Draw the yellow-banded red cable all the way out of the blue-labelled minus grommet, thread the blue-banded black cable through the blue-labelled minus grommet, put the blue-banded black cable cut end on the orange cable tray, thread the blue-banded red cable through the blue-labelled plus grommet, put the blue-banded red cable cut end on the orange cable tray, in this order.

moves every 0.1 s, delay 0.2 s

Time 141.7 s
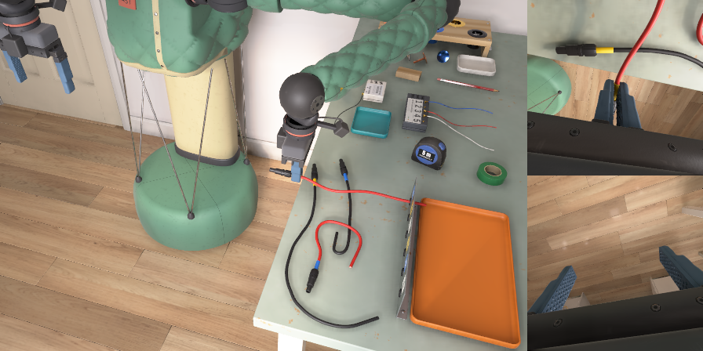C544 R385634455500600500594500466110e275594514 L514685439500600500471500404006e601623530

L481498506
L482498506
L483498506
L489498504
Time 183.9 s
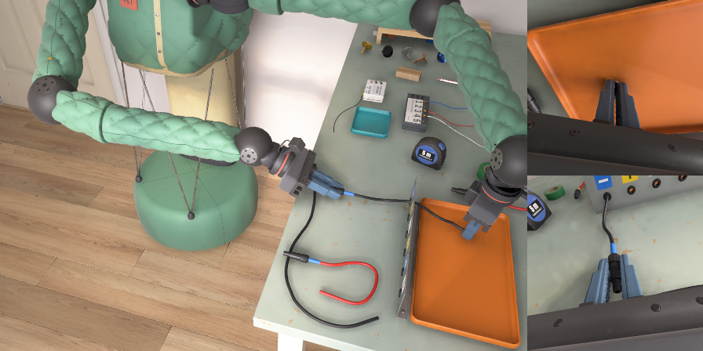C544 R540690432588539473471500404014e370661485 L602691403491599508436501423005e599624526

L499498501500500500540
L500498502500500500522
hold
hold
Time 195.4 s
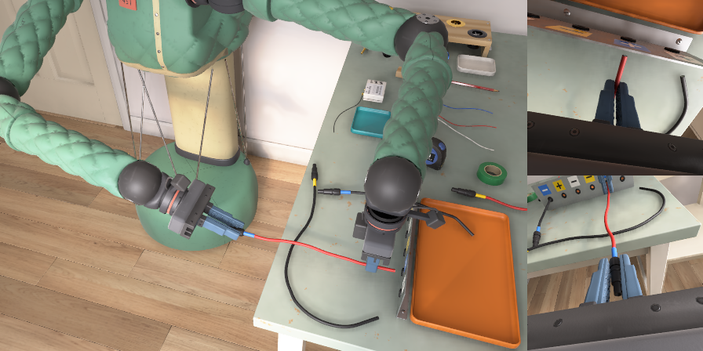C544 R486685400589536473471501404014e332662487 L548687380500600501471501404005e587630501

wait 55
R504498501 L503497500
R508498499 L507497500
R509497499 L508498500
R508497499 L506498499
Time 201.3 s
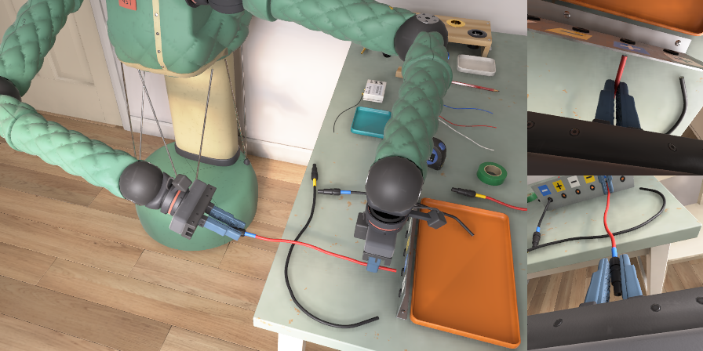C544 R487685399589536473471501404014e334662487 L550687380500600501471501404005e587630501

R508497499 L506497499
R510498498 L507497499
R513498498 L511498498
R515498498 L513498497
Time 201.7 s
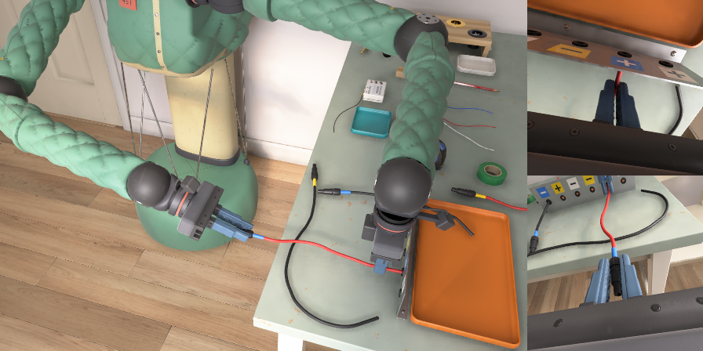C544 R492685397589536473471501404014e339662486 L553687379500600501470501404005e587630502

R514497498 L512498497
R511498497 L511497498
R507498499
R502498501 L502498501
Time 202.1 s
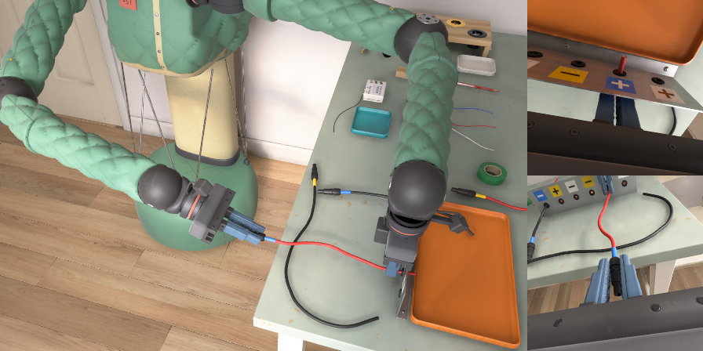C544 R497685396589536473471501404014e345662486 L558687377500600501471501404005e587630501

hold
hold
hold
hold
hold
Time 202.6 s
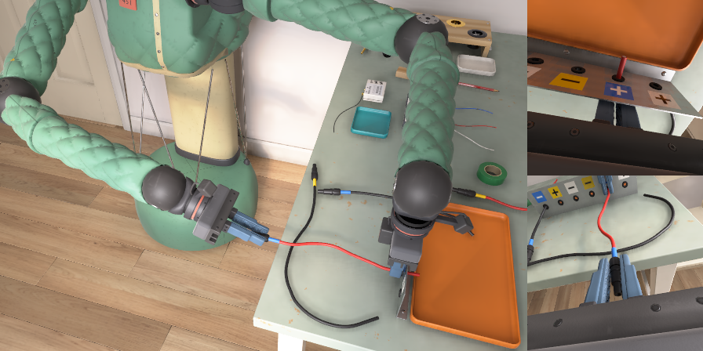C544 R498685396589536473471501404014e346662485 L559687377500600500471500404005e587630501

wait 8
L500498501500499500519
hold
hold
hold
hold
L497492502
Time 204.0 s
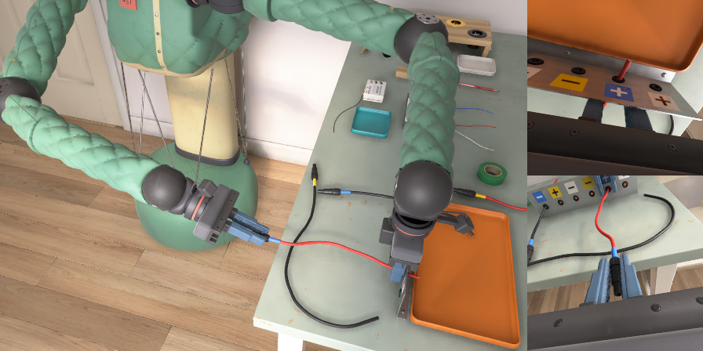C544 R498685396589536473471501404014e346662485 L559687377500600501471501404024e587631501

L496484502
L496473502
L496465502
L500463501
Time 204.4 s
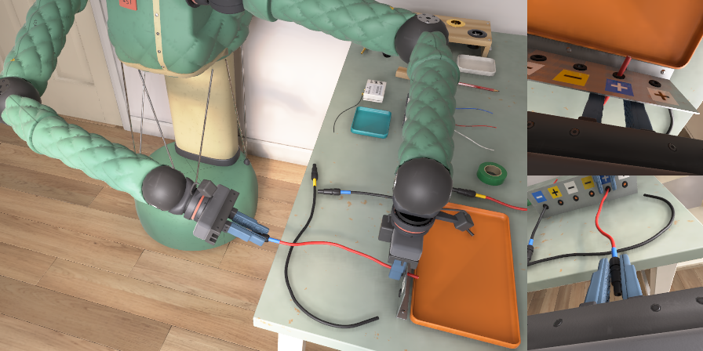C544 R498685396589536473471501404014e346662485 L558681377500600500471500404024e587630501

L505468499
L512479497
L518490496
L520497496
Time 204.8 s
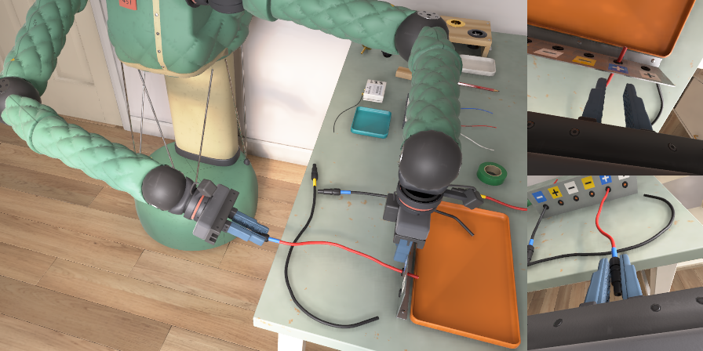C544 R498685396589536473471501404014e346662485 L559670377500600500471500404024e586628500

L517499496
L511499498
L504498500
hold
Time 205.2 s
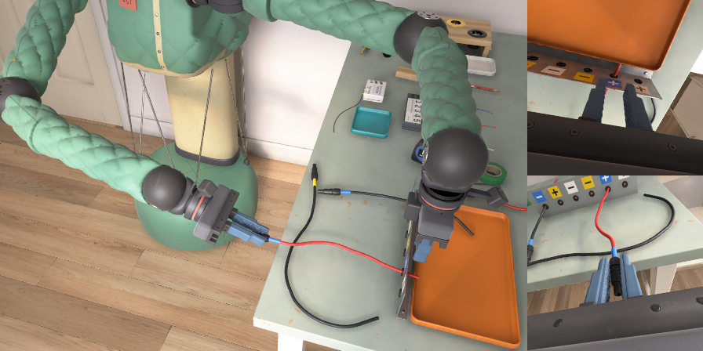C544 R498685396589536473471501404014e346662485 L567669374500600501471501404024e586628499

hold
L499505502
L498513501e496501493
L497520501
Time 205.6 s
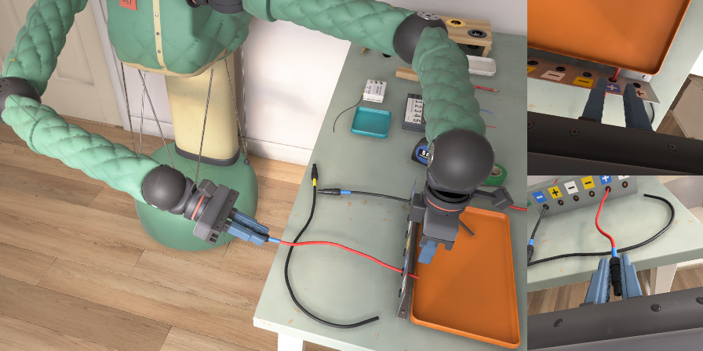C544 R498685396589536473471501404014e346662485 L568670374500600501471500404024e586629500

L496524501
L496525502
L496522502
L497517502
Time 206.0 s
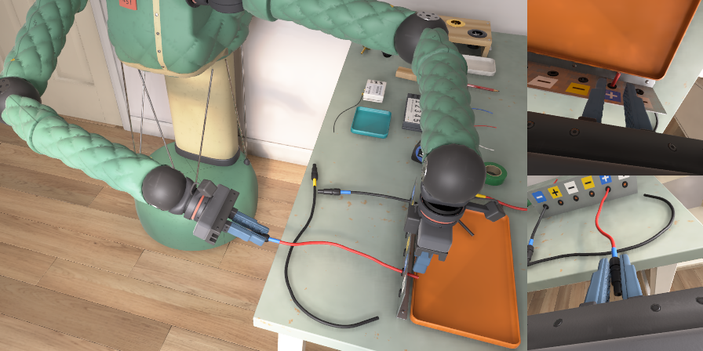C544 R498685396589536473471501404014e346662485 L567679374500600501471501404024e586629500

L497512502
L498505502
hold
hold
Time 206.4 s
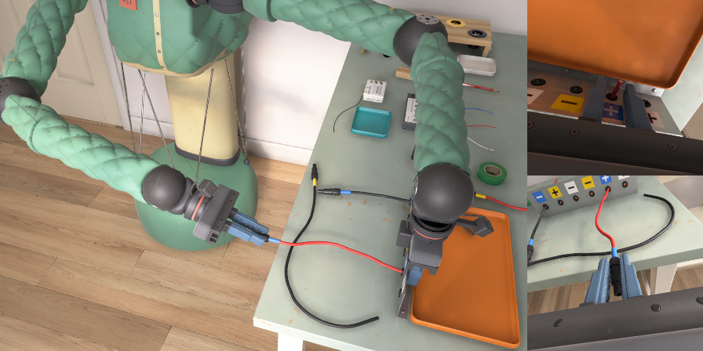C544 R498685396589536473471501404014e346662485 L565687375500600501471501404024e586630500

L499497501500500500476
hold
hold
L500498501
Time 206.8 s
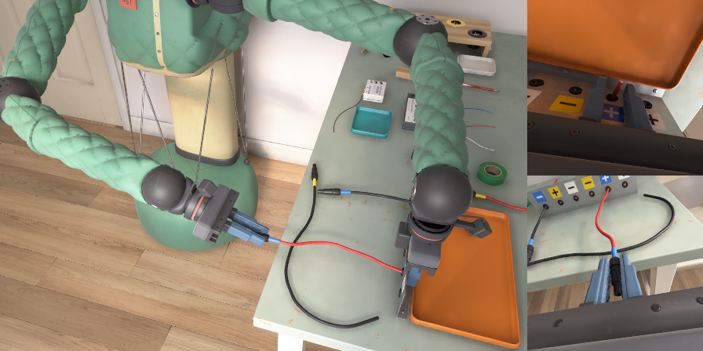C544 R498685396589536473471501404014e346662485 L565687375500600501471501404011e586630500

hold
hold
R502498501 L505498499500501500500
R505498500 L510498497499502500500
R509498499 L514498496499503500500
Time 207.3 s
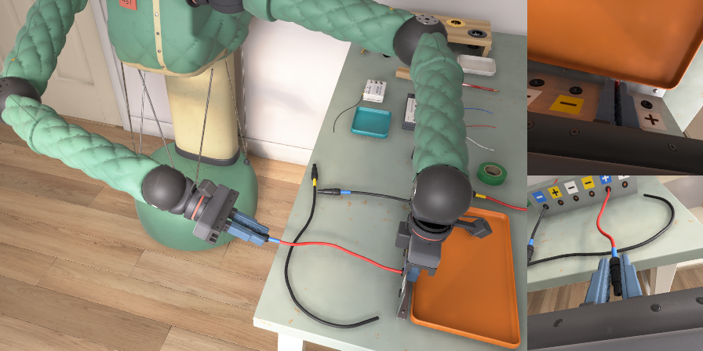C544 R498685396589536473471500404014e346662485 L566687375500600501471501404004e586631500

R513497498 L515498496500503499500
R514497497 L515499495500502499500
R513498497 L514498496500502500500
R514498498 L514498497
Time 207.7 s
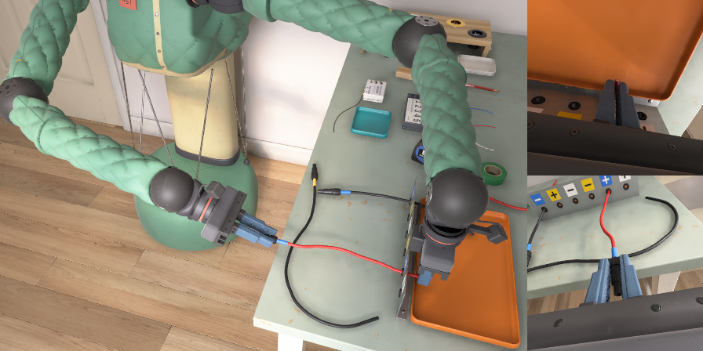C544 R503685394589536473471501404014e352662485 L572687372500600501467501406004e585631499

R514499498 L514498497
R514500498 L514498496499500499500
R514502497 L514497496
R515504497 L513497496
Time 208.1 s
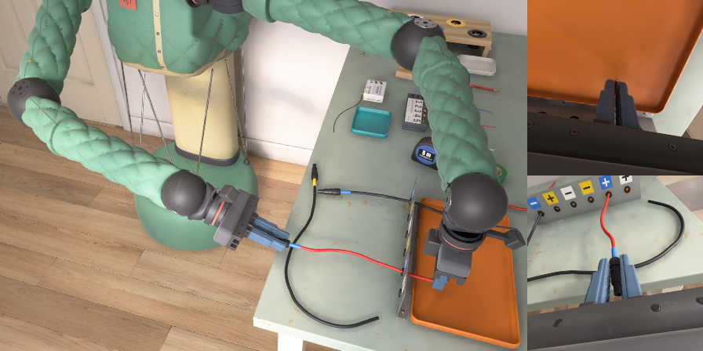C544 R510685392589536473471501404014e360663485 L578687370500600501466501406004e584631497

R515505498 L513497496
R514505497 L513498497
R512504498 L512498497
R507503500 L507497499
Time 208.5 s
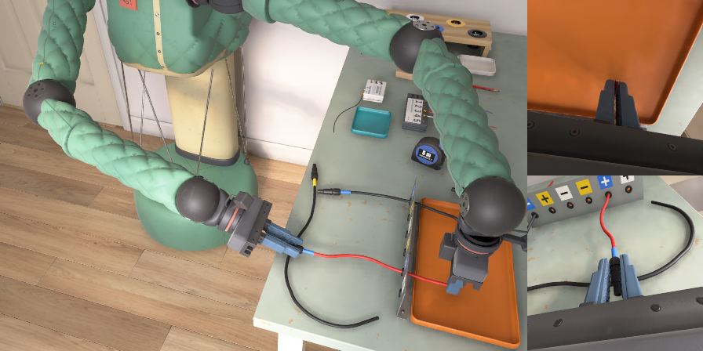C544 R516688390589536473471501404014e369665486 L584687368500600501466500406004e583632495

R502502501499500500518
hold
R498498502500500500500 L499498501
hold
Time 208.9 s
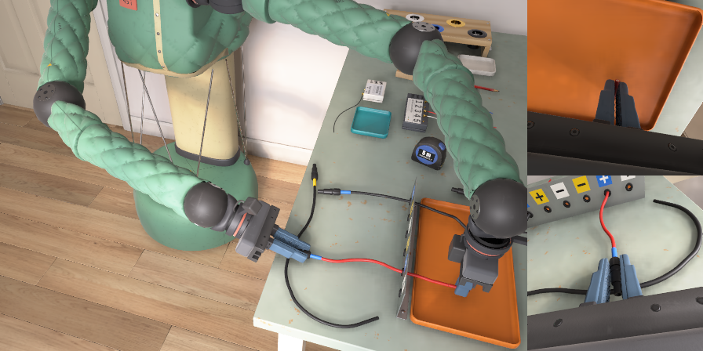C544 R518690390589536473471500404032e372666487 L586687367500600500466500406004e582632495

R499498501
hold
hold
hold
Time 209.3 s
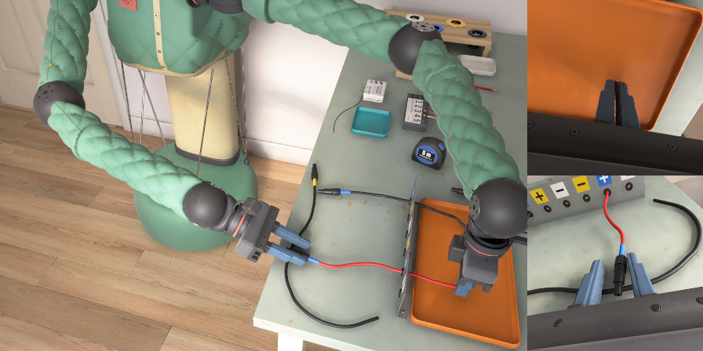C544 R518690390589536473471500404032e372666487 L586687367500600500466500406004e582632495

hold
hold
hold
R498497502
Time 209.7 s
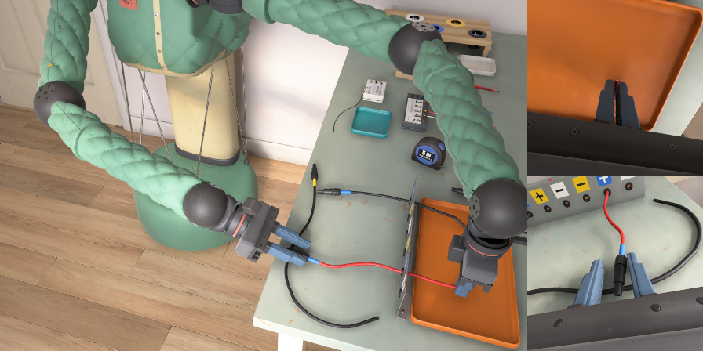C544 R518690390589536473471500404032e372666487 L586687367500600500466500406004e582632495

hold
hold
hold
R492495504 L505498501
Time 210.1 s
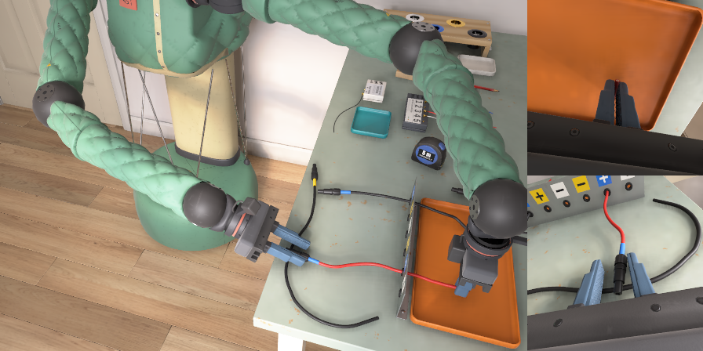C544 R518690390589536473471500404032e371666487 L586687367500600500466500406004e582632495

R483491506 L510498500500499500500
R473487508 L513497499500498500500
R469484510500500500506 L514497499500497500500
R467481511 L514497499
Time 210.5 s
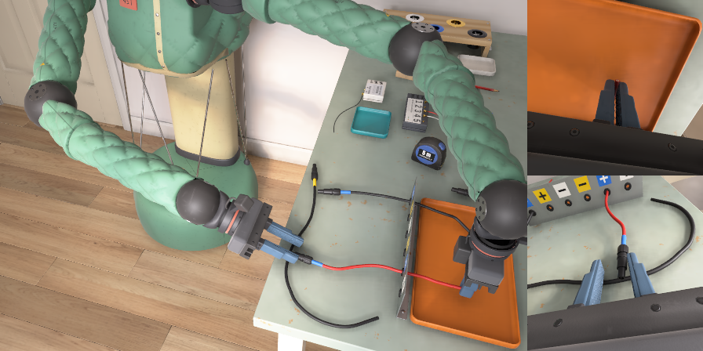C544 R510687392589536473471500404032e363664486 L591687366500600501467501406004e582632494

R466479512500500500518 L514498500500497500500
R466476512 L512499503500494500500
R465473511500500500514 L510499508500490502500e495501492
R467472511 L504499517500483505500e503500504
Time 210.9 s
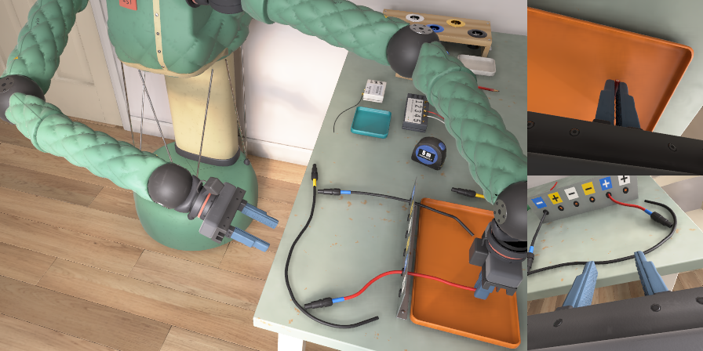C544 R496679396589536473471500404060e344658485 L596687366499600501474501403004e581632493

R467472511500499500506 L498500524500477507500e509501511
R474477510 L495503524500477507500e510501515
R482484507 L493505519500481506500
R491492504 L495506511500488504500
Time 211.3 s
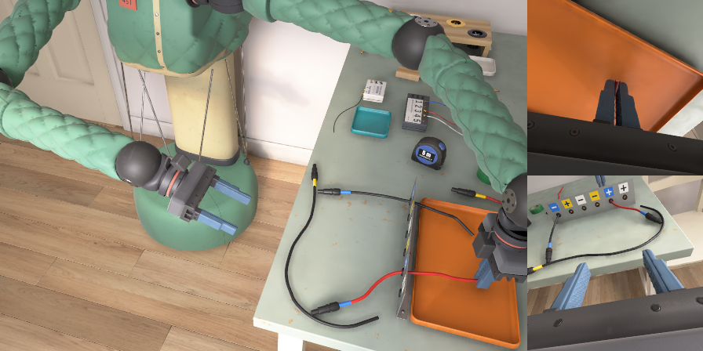C544 R485670400589536473471500404070e330652486 L597688374491600500501500400004e587630501

L498505504
R499499501 L498503501
hold
hold
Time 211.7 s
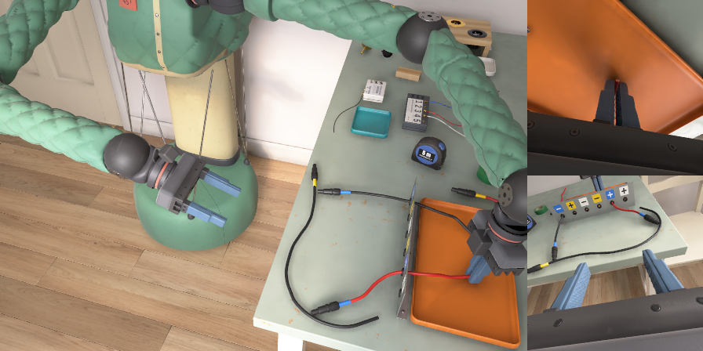C544 R482668400589537473471501404070e327651486 L595692376488599499511501401004e588630504

hold
hold
L499498501
R500499501
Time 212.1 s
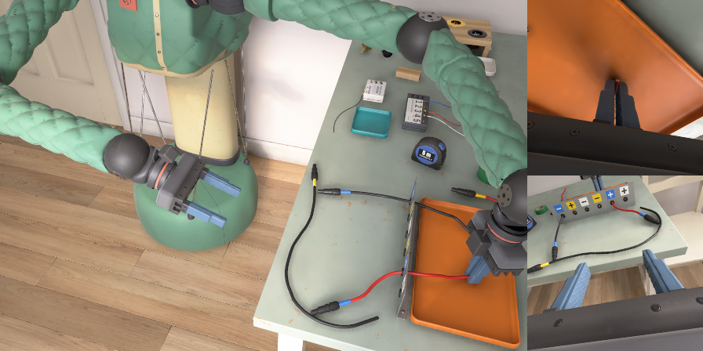C544 R482668401589536473471501404070e327651486 L595691377488599499511500401004e589630504

hold
hold
hold
L499498502500500500540
L499498502500500500540
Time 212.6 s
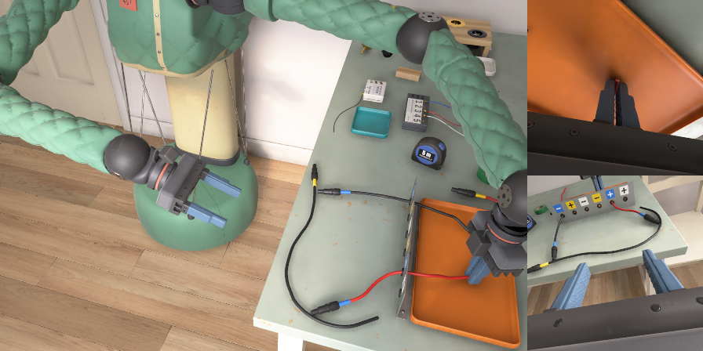C544 R482668400589536473471501404070e328651486 L595691376488599499511500401004e589630504

L499498501500500500540
L499497501500500500540
L500497501500500500520
hold
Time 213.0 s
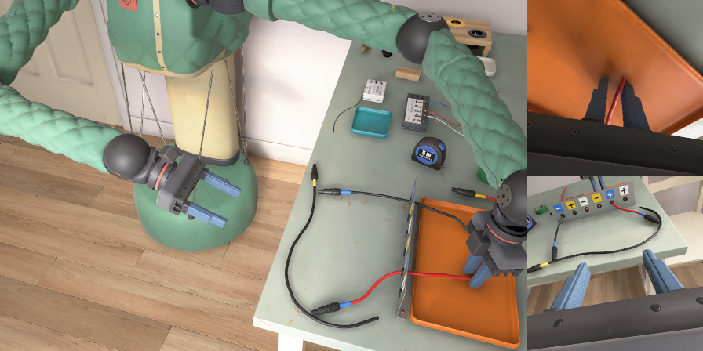C544 R482668400589536473471501404070e328651486 L595691376488599499511501401041e589630504

hold
L499498502
L499494502
L499486502
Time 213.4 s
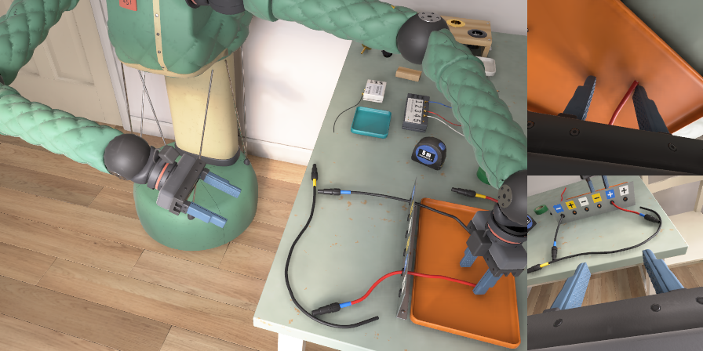C544 R482668400589536473471501404070e328651486 L595691376488599499511501401050e589630504

L499474502
L499462503500500499500
L497453506500500496500
L495451511501500494500
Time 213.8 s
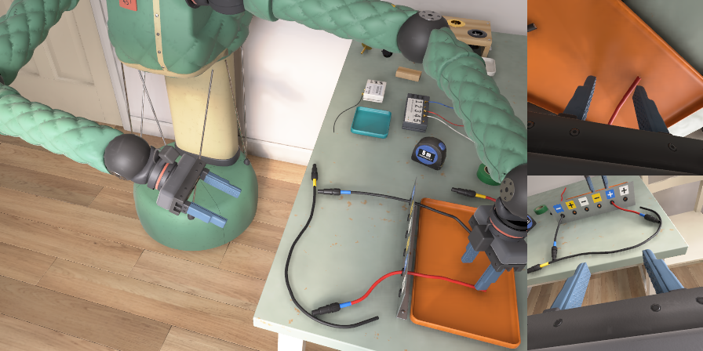C544 R482668400589536473471501404070e328651486 L595682377488599499511501401050e589629505

L491453518501500493506
L486460526501500494500
L481470532500500495511
L478482536
